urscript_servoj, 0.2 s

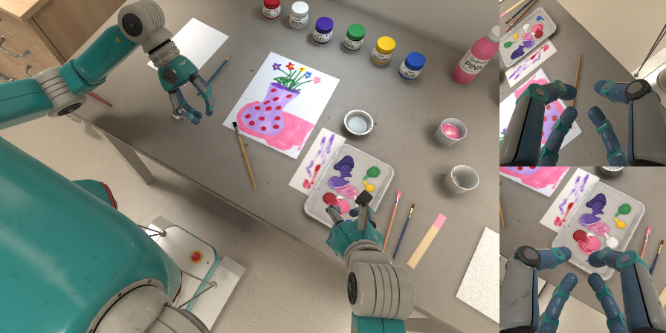R joints -20 65 29 135 -102 68 -48, 356 -412 133, 58 29 -76, -13 -89 -43, 29, tips 0 -25 122, 17 0 121, 0 17 121, -17 0 121. L joints 52 10 -25 95 -103 95 -110, 412 -46 151, -23 -69 -68, -96 5 27, 30, tips 0 26 122, 18 0 121, 0 -18 121, -18 0 121. Torso joints 358. Camera 127 -353 781, 33 22 -92, 51 -86 -3
servoj([-0.3562, 1.1258, 0.5142, 2.3620, -1.7885, 1.1938, -0.8403]) # right
rq_move(195) # right
set_thumb([0.000, -0.025, 0.122]) # right
set_index([0.017, 0.000, 0.121]) # right
set_middle([0.000, 0.017, 0.121]) # right
set_ring([-0.017, 0.000, 0.121]) # right
servoj([0.9118, 0.1807, -0.4409, 1.6499, -1.7997, 1.6602, -1.9163]) # left
rq_move(194) # left
set_thumb([0.000, 0.026, 0.122]) # left
set_index([0.018, 0.000, 0.121]) # left
set_middle([0.000, -0.018, 0.121]) # left
set_ring([-0.018, 0.000, 0.121]) # left
set_torso([0.358])

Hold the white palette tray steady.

servoj([-0.3251, 1.1191, 0.4096, 2.3963, -1.9709, 1.2011, -0.6309]) # right
set_thumb([0.000, -0.025, 0.123]) # right
set_index([0.024, 0.000, 0.123]) # right
set_middle([0.000, 0.024, 0.123]) # right
set_ring([-0.024, 0.000, 0.123]) # right
servoj([0.9877, 0.1355, -0.5125, 1.4822, -1.8248, 1.6600, -1.9660]) # left
rq_move(195) # left
set_thumb([0.000, 0.026, 0.123]) # left
set_index([0.025, 0.000, 0.123]) # left
set_middle([0.000, -0.025, 0.123]) # left
set_ring([-0.025, 0.000, 0.123]) # left
